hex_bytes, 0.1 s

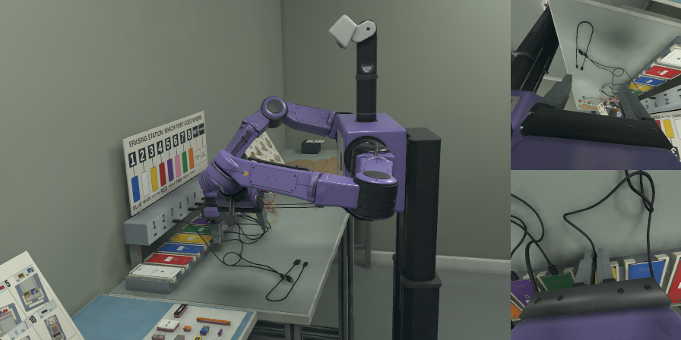R -158 638 1620, 2 100 0, -28 0 -96, 11. L -45 449 1251, 17 82 55, -96 0 29, 84. Base. Camera 691, -1 24 97, 100 5 0

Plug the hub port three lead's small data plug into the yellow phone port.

800800800800800800FFF8008008008008008001BB800800800
